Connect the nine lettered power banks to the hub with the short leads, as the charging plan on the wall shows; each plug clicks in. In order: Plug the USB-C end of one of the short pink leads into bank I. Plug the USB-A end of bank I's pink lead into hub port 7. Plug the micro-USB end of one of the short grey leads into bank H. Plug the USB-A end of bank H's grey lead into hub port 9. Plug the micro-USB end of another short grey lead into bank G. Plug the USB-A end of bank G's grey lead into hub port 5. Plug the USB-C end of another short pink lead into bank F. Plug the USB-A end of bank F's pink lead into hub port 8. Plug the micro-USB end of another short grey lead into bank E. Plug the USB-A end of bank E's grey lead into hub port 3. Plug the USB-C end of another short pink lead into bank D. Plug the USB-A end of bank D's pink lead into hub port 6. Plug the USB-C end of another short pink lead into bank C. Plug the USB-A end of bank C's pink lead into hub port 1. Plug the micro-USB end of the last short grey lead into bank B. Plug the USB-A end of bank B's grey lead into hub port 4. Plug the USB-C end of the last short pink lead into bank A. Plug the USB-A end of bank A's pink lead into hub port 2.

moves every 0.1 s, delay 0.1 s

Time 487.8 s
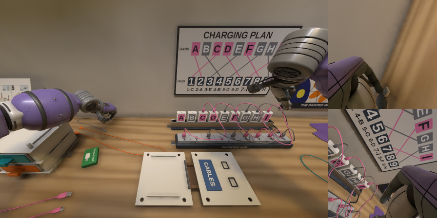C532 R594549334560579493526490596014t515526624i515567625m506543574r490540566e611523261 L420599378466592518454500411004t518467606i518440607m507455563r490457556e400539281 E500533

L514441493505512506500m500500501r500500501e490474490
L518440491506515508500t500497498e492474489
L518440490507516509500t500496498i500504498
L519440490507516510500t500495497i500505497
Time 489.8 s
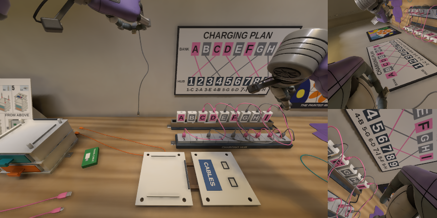C532 R593549334560579493526489596014t515526624i515567625m506543574r490540566e611523261 L478498354510536593401501510004t517467606i519440607m507455563r490457556e396507270 E500533

L553479478511521496500t500497498i500504498
L551479479511520495500t500496498i501505498
L550480479511520495500t500495497i501506497
L551479479511520495500t500496498i501505498e525509522
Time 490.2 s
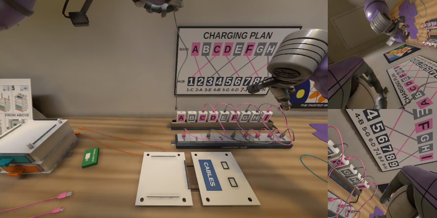C532 R593549334560579493526489596014t515526624i515567625m506543574r490540566e611523261 L501488345538520590408502538004t517467606i518440607m507455563r490457556e403508277 E500533

L547481481510518495500t500495497i501506497e529507522
L536485486508514496500t500494497i501507497e524507517
L523490491505510497500t501493496
L511495495i502508496
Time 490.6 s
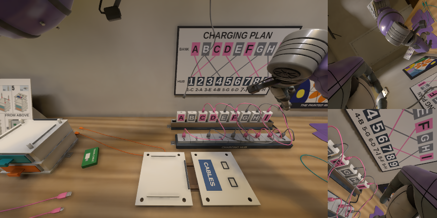C532 R593549334560579493526490596014t515526624i515567625m506543574r490540566e611523261 L519481337559507581419500559004t517467606i518440607m507455563r490457556e413511285 E500533

L504499498t500495498i501505498
Lt500497499i501503499
L500500500
Li500503498m500500501r500500501
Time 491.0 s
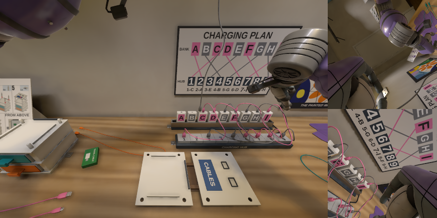C532 R593549334560579493526489596014t515526624i515567625m506543574r490540566e611523261 L521480336561505579421501561004t517467606i519440607m507455563r490457556e416512287 E500533

hold
Lt500496498i500505498
hold
hold
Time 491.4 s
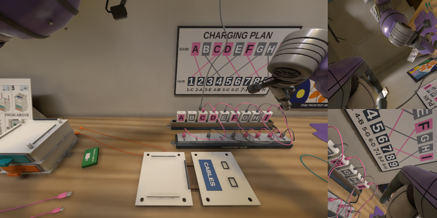C532 R593549334560579493526489596014t515526624i515567625m506543574r490540566e611523261 L521480336561505579421501561004t517467606i518440607m507455563r490457557e416512287 E500533

hold
hold
hold
hold
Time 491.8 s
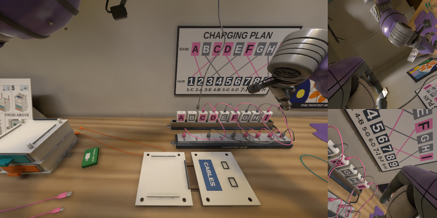C532 R593549334560579493526489596014t515526624i515567625m506543574r490540566e611523261 L521480336561506579421501561004t517467606i518440608m507455563r490457557e416512287 E500533

hold
hold
hold
hold
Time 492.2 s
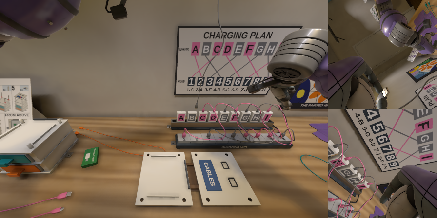C532 R593549334560579493526490596014t515526624i515567625m506543574r490540566e611523261 L521480336561506579421501561004t517467606i518440608m507455563r490457557e416512287 E500533

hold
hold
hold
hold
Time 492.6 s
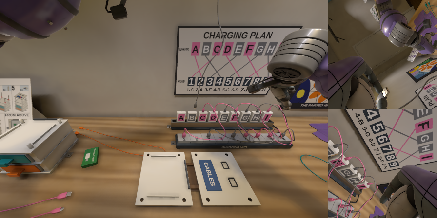C532 R593549334560579493526489596014t515526624i515567625m506543574r490540566e611523261 L521480336561505579421501561004t517467606i518440608m507455563r490457557e416512287 E500533

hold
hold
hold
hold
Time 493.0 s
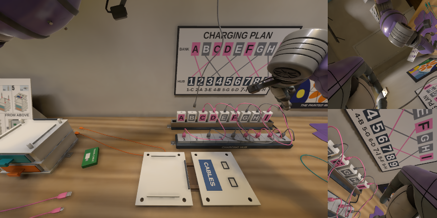C532 R593549334560579493526489596014t515526624i515567625m506543574r490540566e611523261 L521480336561505579421501561004t517467606i518440608m507455563r490457557e416512287 E500533

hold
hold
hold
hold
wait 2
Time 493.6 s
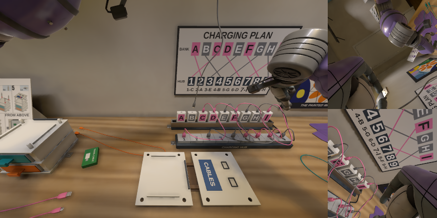C532 R593549334560579493526489596014t515526624i515567625m506543574r490540566e611523261 L521480336561506579421501561004t517467606i518440608m507455563r490457557e416512287 E500533

R489501498500500499500
R476502497499499498500
R458503495499498496500
R445503493499497496500e473485530
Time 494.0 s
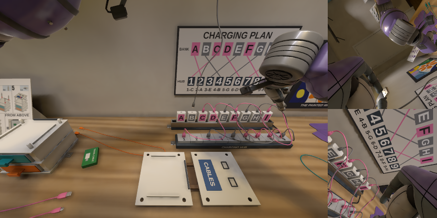C532 R587550333562578493525490596014t515526624i515567625m506543574r490540566e610523264 L521480336561506579421501561004t517467606i518440608m507455563r490457557e416512287 E500533

R437504492498497495500e464471532
R436504491498498495500e455461531
R437504491498498495500e449458527
R437504491498497495500e442461524
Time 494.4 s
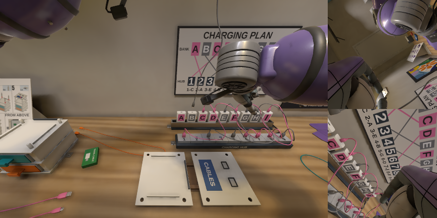C532 R562551330568573494520490597014t515526624i515567625m506543574r490540566e596513276 L521480336561506579421501561004t517467606i518440608m507455563r490457557e416512287 E500533

R438504492498497495500e437467521
R437504492498497495500e432471517
R442503495499498495500e435480512
R446502499499498496500e440489509
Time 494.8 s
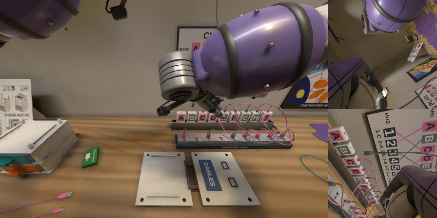C532 R540553327573568495516490598014t515526624i515567625m506543574r490540566e570498285 L521480336561505579421501561004t517467606i518440608m507455563r490457557e416512287 E500533

R457499511e454498507
R469496522499499499500e467503506
R478495530e475507506
R482493534e478507505
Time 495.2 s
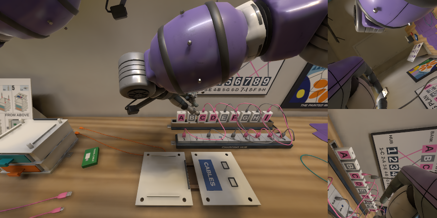C532 R521552332576565495514491599014t515526624i515567625m506543574r490540566e550496288 L521480336561505579421501561004t517467606i518440608m507455563r490457557e416512287 E500533

R483494535e478508504
R484494533
R488495527
R492496520
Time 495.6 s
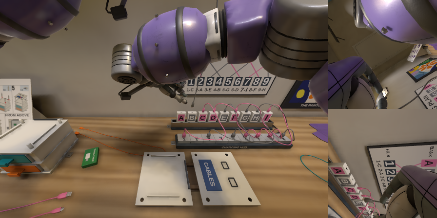C532 R513549345576565495514491599014t515526624i515567625m506543574r490540566e539500290 L521480336561506579421501561004t517467606i518440608m507455563r490457557e416512287 E500533

R496498510e496507503
hold
hold
Lt500497499i501505497
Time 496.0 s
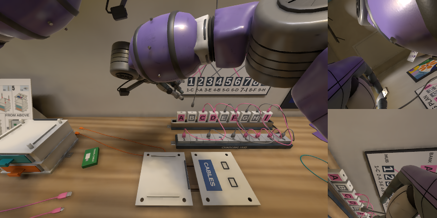C532 R512549349576565495514491599014t515526624i515567625m506543574r490540566e536503291 L521480336561506579421501561004t517467606i518440608m507455563r490457557e416512287 E500533

R501500501t500501500
R505503503501501501500i500499500
R509506506501503502500
R516511509502506503500
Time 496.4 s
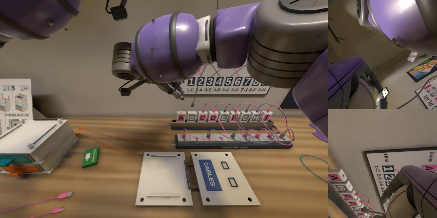C532 R513549350575565495515490598014t515527624i515567625m506543574r490540566e537503291 L521480336561505579421501561005t517467607i518441607m507455563r490457557e416512287 E500533

R520514512502507503500t500501500i500499500
R520515510502506503500t500505499i500496499r500500499
R518514506501504502500t500501500i500499500
R515513501501502501500
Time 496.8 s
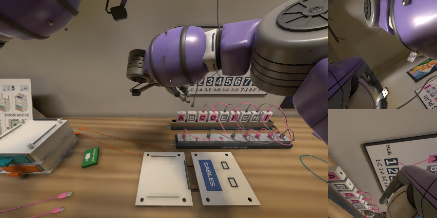C532 R520555353572569490524489597010t515529624i515565625m506543574r490540566e540507293 L521480336561506579421501561005t517467607i518441607m507455563r490457557e416512287 E500533

R512512499
R509509499r500500501
R507506499
R504503499
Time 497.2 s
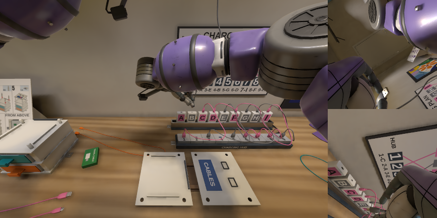C532 R525559354572569490525488596011t515528624i515565625m506543574r490540566e545509294 L521480336561505579421501561005t517467607i518441607m507455563r490457557e416512287 E500533

hold
hold
hold
R498500500
R497500499t500503500i500498500
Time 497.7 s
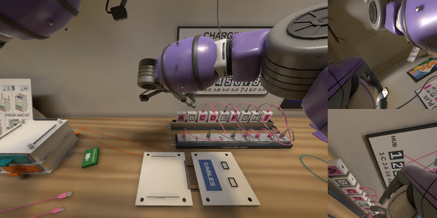C532 R526560353572569490525488596011t515528624i515565625m506543574r490540566e546509294 L521480336561506579421501561005t517467607i518441607m507455563r490457557e416512287 E500533

Rt500505500i500496500
Rt500505500i500495500
Rt500505500i500495500
Rt500505500i500495500
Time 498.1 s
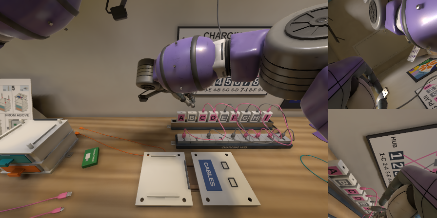C532 R525560353572569490525488596005t515533624i515561625m506543574r490540566e545509294 L521480336561506579421501561005t517467607i518441607m507455563r490457557e416512287 E500533

Rt500505500i501495500
Rt500505500i501495500
Rt500505500i501495500
Rt500501500i500498500
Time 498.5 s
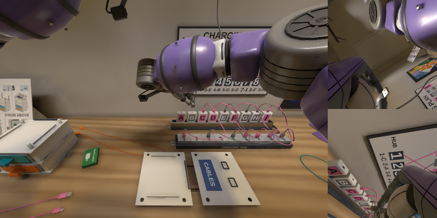C532 R525560353572569490525488596000t515537625i516557626m506543574r490540566e545509294 L521480336561505579421501561005t517467607i518441607m507455563r490457557e416512287 E500533

Rt501505498i501495498m500500499r500500499
Rt501509496i501490496m500500497r500500497
Rt501512495i502489495
Rm500500497r500500497
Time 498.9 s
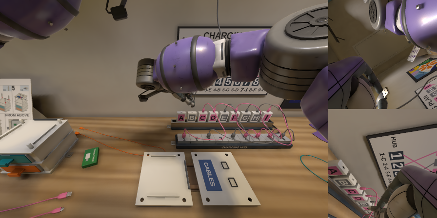C532 R525560353572569490525488596000t515538624i516555625m506543572r490540565e545509294 L521480336561506579421501561005t517467607i518441607m507455563r490457557e416512287 E500533

Rt501512496m500500497r500500497
Rm500500497r500500497
Rm500500497r500500497
hold
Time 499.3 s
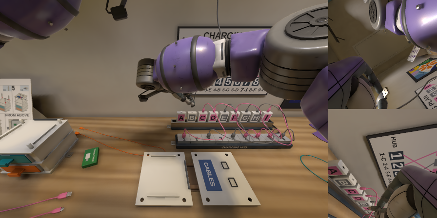C532 R525560353572569490525488596000t515539624i517555625m506544568r490540561e545509294 L521480336561506579421501561005t517467607i518441607m507455563r490457557e416512287 E500533

R500500501i501489496m500500497r500501497 L500501501
R502504506500498499500 L500506504
R504508514500496498500m500500497r500501497 L499512509
R508514524500493497500e498508503 L498521516
R509519531500490497500m500501498r500501499 L497528521
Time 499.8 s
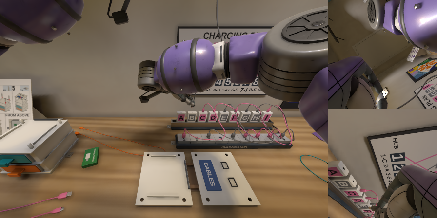C532 R526561356573568492522488597000t515539624i516555625m506544566r490541557e545510295 L521482338561505579421500561005t517467607i518441607m507455563r490457557e416514288 E500533

R511522536500489496500e503523507 L497532524
R511522536500489496500e507530508 L497533525
R510522529500490496500m500501499r500501499e506528507 L498533524
R508521522501492497500e504522505 L498533524
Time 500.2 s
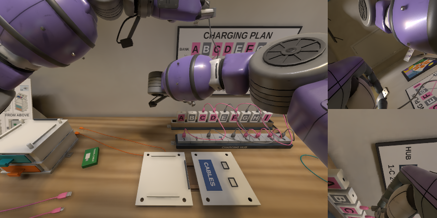C532 R529568368576565500510488599000t515539624i516555625m506545564r490542556e546518297 L519493346561505579421501561005t517467607i518441607m507455563r490457557e417524290 E500533

R504520512 L497533524
R502517505 L497530523
R500515501500499500500 L498526518
R500510500 L499518513
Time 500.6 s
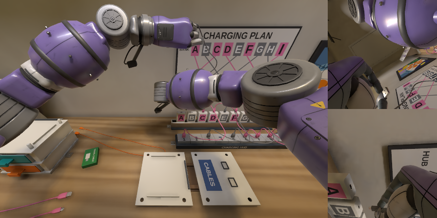C532 R532577376578562507501487599000t515539624i516555625m506546563r490543556e546526299 L518508357561505579421501561005t517467607i518441607m507455563r490457557e419535293 E500533

R500504500e501505501 L499508506
Re502505501 Le499498500
L500500500
hold
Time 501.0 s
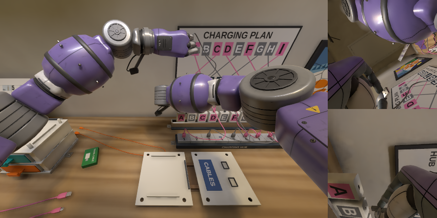C532 R532579376578562508500488599000t515539624i516555625m506546563r490543555e547528299 L518513360561506579421501561005t517467607i518441607m507455563r490457557e420538293 E500533

hold
L500500500
hold
R500501499
R500502499
R500503500
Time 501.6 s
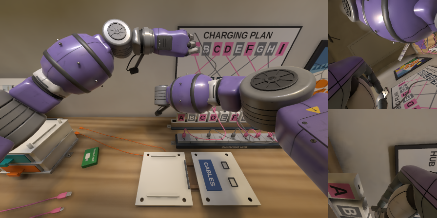C532 R532580376578562508500488599000t515539624i516555625m506546563r490543555e547528299 L518512360561506579421501561005t517467607i518441607m507455563r490457557e420537293 E500533

R500503500
R500503500
R500502500
R500502500
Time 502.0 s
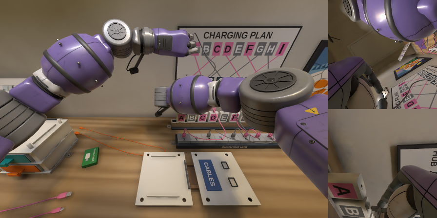C532 R532581376578562508500488599000t515539624i516555625m506546563r490543555e547529299 L518512360561506579421501561005t517467607i518441607m507455563r490457557e420537293 E500533

R500502500
R500502500
hold
Rt503511496
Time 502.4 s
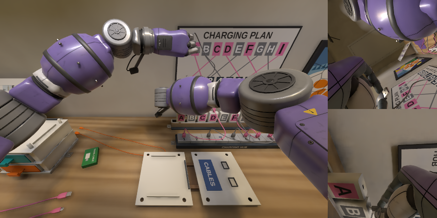C532 R532581376578562508500487599000t514539624i516555625m506546563r490543555e547529299 L518512360561505579421501561005t517467607i518441607m507455563r490457557e420537293 E500533

hold
R500501500
R500499500
R500498500
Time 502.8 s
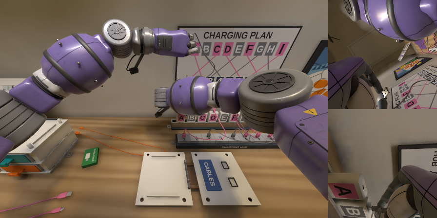C532 R532581376578562508500487599000t515539624i516555625m506546563r490543555e547529299 L518512360561505579421501561005t517467607i518441607m507455563r490457557e420537293 E500533

R500498500
R499498500
hold
R500500500
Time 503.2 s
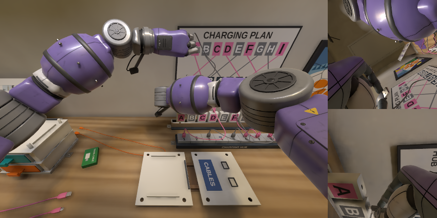C532 R532581376578562508500488599000t515539624i516555625m506546563r490543555e547529299 L518512360561506579421501561005t517467607i518441607m507455563r490457557e420537293 E500533

R500502500
R500503500
R500503500
hold
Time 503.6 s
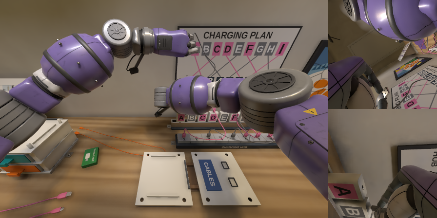C532 R532581376578562508500487599000t515539624i516555625m506546563r490543555e546529299 L518512360561506579421501561005t517467607i518441607m507455563r490457557e420537293 E500533

R500502500
hold
hold
hold
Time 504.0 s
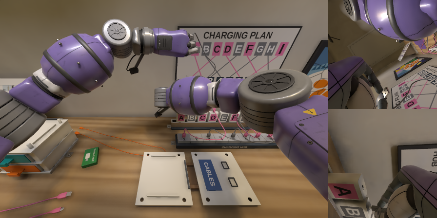C532 R532581376578562508500487599000t515539624i516555625m506546563r490543555e546529299 L518512360561505579421501561005t517467607i518441607m507455563r490457557e420537293 E500533

R500500500
R500498500
R501498500
hold
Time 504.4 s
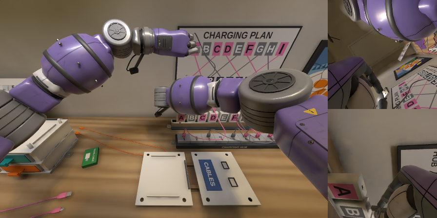C532 R532581376578562508500488599000t515539624i516555625m506546563r490543555e547529299 L518512360561506579421501561005t517467607i518441607m507455563r490457557e420537293 E500533

hold
R501500500
R501501500
R500502500
R500503500
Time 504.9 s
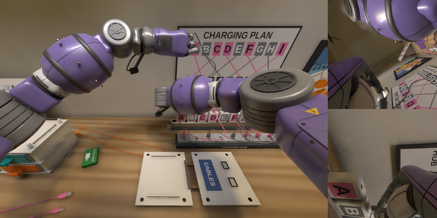C532 R532581376578562508500488599000t515539624i516555625m506546563r490543555e547529299 L518512360561506579421501561005t517467607i518441607m507455563r490457557e420537293 E500533

Lt500496498i501504498
R500502500
R500501500
hold
